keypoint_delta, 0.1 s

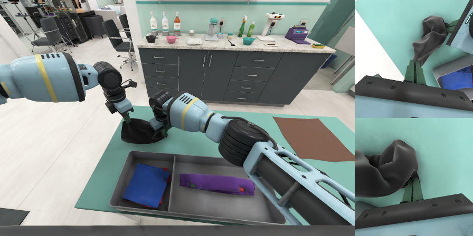R -65 514 389, -1 100 1, 77 0 63, 2. L -219 400 379, 1 100 3, 70 2 -71, 2. Base. Head 0 46. Camera 1348, 0 72 70, 100 0 0

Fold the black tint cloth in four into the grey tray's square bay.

R505489500496500499504500504 L502496502503500496497500504
